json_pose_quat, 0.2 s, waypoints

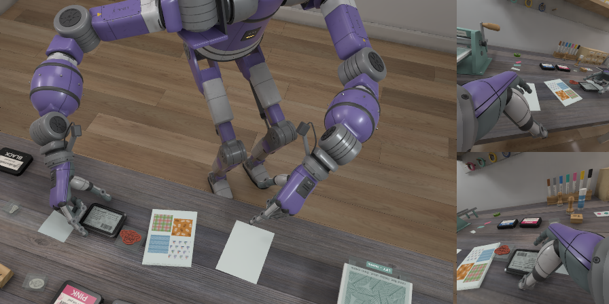R 400 -601 27, 52 48 -71, 68 -73 0, 59, tips 15 -3 125, 16 97 126, 6 44 74, -10 40 66. L 559 -257 64, -45 -54 -71, -77 64 0, 59, tips 15 4 124, 15 -97 125, 6 -43 74, -10 -40 66. Camera 975 -540 878, -56 28 -78, 44 90 0
{"right": {"position": [0.400, -0.601, 0.027], "rotation": [0.139, -0.860, -0.338, -0.356], "gripper": 0.059, "thumb": [0.015, -0.003, 0.125], "index": [0.016, 0.097, 0.126], "middle": [0.006, 0.044, 0.074], "ring": [-0.010, 0.040, 0.066]}, "left": {"position": [0.559, -0.257, 0.064], "rotation": [0.346, 0.390, -0.838, 0.161], "gripper": 0.059, "thumb": [0.015, 0.004, 0.124], "index": [0.015, -0.097, 0.125], "middle": [0.006, -0.043, 0.074], "ring": [-0.010, -0.040, 0.066]}}

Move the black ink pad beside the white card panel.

{"right": {"position": [0.403, -0.599, 0.017], "rotation": [0.139, -0.860, -0.338, -0.357], "index": [0.016, 0.097, 0.125]}, "left": {"index": [0.016, -0.097, 0.125], "middle": [0.006, -0.043, 0.075]}}
